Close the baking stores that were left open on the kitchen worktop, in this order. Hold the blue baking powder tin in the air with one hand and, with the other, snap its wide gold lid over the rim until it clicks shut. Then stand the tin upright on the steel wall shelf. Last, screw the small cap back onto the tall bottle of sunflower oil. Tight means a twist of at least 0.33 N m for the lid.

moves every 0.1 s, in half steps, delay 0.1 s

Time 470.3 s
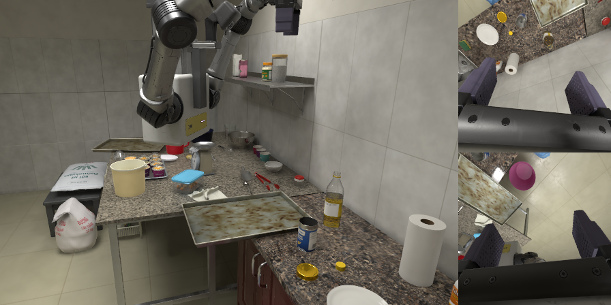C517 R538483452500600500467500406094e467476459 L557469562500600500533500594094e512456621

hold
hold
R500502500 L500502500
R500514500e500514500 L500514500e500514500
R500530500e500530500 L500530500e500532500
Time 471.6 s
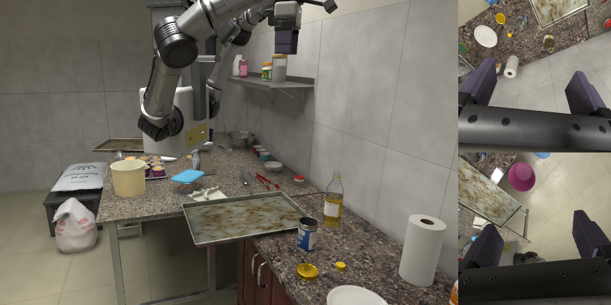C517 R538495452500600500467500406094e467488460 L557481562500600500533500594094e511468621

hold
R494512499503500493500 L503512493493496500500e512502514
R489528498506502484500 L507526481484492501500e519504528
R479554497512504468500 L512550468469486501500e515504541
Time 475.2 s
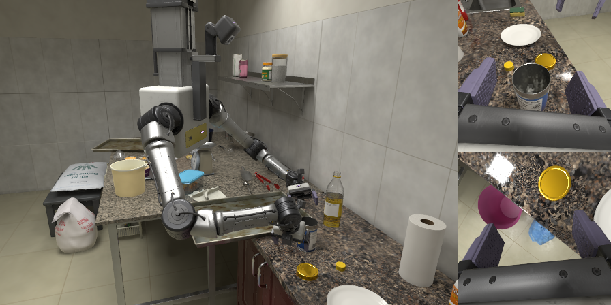C517 R561656480517592535593497463094e475613457 L584650544504516401401513498094e535622653

R562574521449470517500 L503552515498504518500
R552558516458476513500 L503528508499502510500
R535540513472484509500
R519522507484490506500
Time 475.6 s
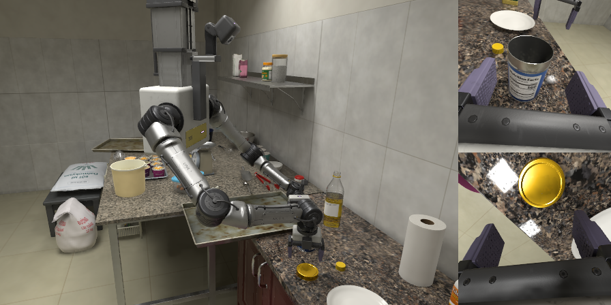C517 R572669483502600507598499482094e491611468 L584660547500514401400500500094e533625650

R506510501494496502500
hold
hold
hold
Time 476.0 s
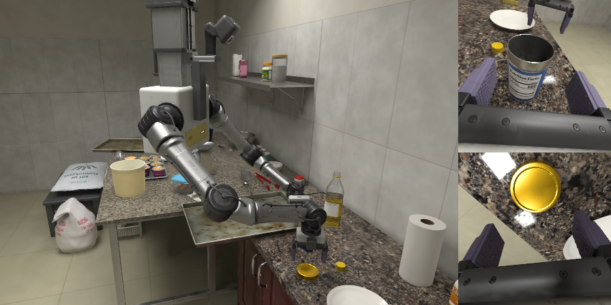C517 R575672484500600500599500487094e495610472 L584660547500514401400500500094e533625650

R502508506 L501508494
R505520511 L503516486
R508538519 L505530471
R508550523 L506540458
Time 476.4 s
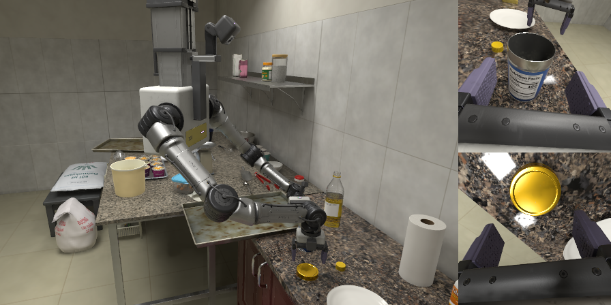C517 R575673485500600500599500487094e496611474 L584662546500514401400500500094e533625648

R506550520 L506540451
R505542511 L505534453
R503538505 L502526453
R501536502 L501520454
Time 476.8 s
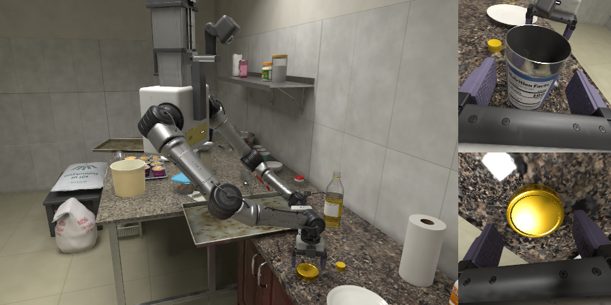C517 R577684489500600500599500487094e500613482 L586671535500514401400500500094e533628630

R498530501 L501512461
R500522500500500500460 L501508473500500500460
R500512500500500500460 L501504483500500500460
R501504502500500500460 L501502490500498500460
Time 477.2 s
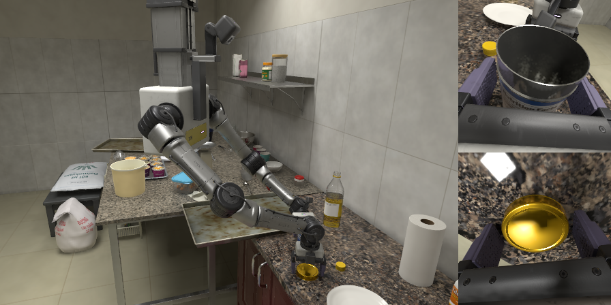C517 R577690489500600500599500487094e501614486 L586673528500514401400500500094e533627622

L501500494
R500500500500500500460
R500500500500500500490 L500500500501500502460
R500500500500500500490 L500500500501500502460
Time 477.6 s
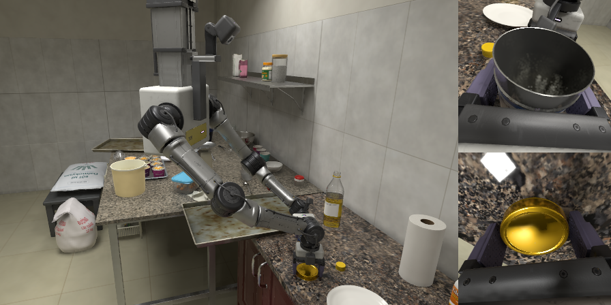C517 R577691490500600500599500487084e501614486 L586673527501514401400500499077e533627621

R500500500500500500490 L500500500500500500490
L500500500500500500490
L500500500500500500490
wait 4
R500488500 L500498500
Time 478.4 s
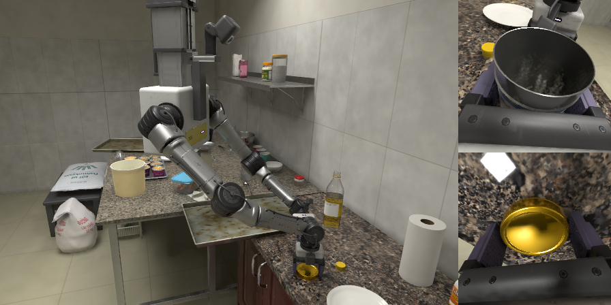C517 R577691490500600500599500487084e501614486 L586673527501514401400500499077e533627621

R500474500 L500494500
R501450497 L500488500
R502428499500498500500 L502482499
R502408499 L502476499
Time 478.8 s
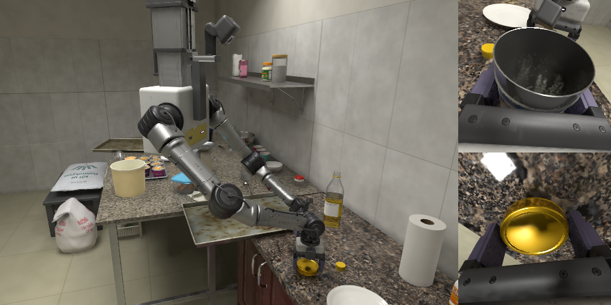C517 R577681489500600500599500487084e499613480 L586671527501514401400500499077e534627623

R502400499 L502470499
R500396500500498500500 L501466497
R501396502 L501462494
R504396509503498501500 L503462486
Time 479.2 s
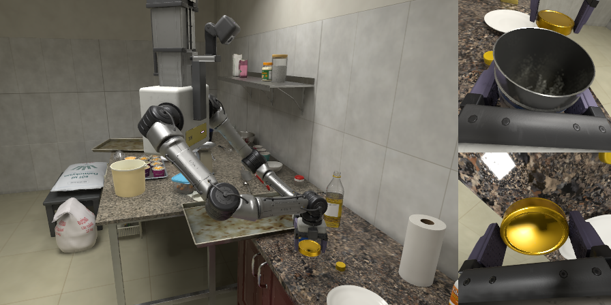C517 R577659490501600500599499488084e497608471 L586665526501514401400500499077e535626628

R507402522503498501500 L506468479
R517418547506496501500 L503476476
R524438573508496502500 L503484476500498500500
R530466593510496501500 L503488479
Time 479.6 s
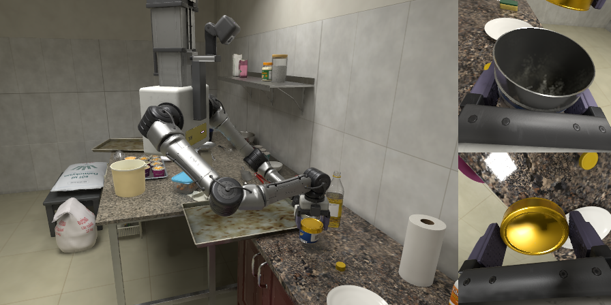C517 R579641499500600503600501491084e502603473 L587659521501514401400500499077e537624626

R531490597511496498500 L503490483500498500500
R528502592511496498500 L502494489
R525504582509498499500 L500498493
R520504559507498500500
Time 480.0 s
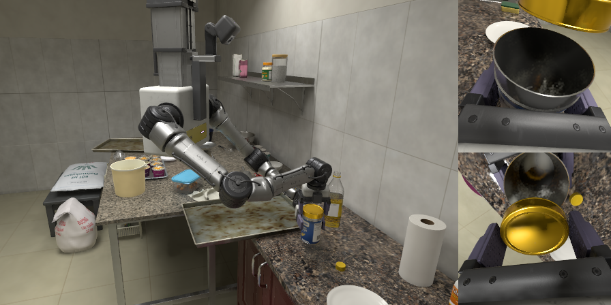C517 R585640518500599511600500493084e509602484 L587658519502514401400500498077e538624624

R512502536
R504500514
R501500504 L500498500
hold
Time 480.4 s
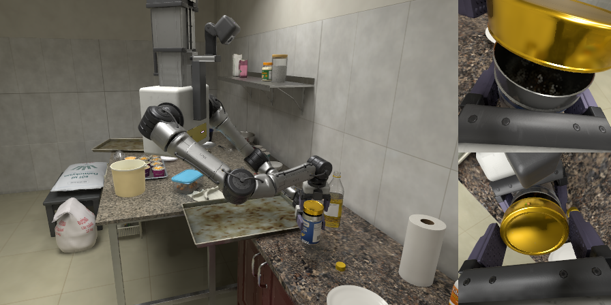C517 R587641523500599512600501494084e511602488 L587658519502514401400500498077e538624624

hold
R502508499
R501514497
R501516497
R500512500
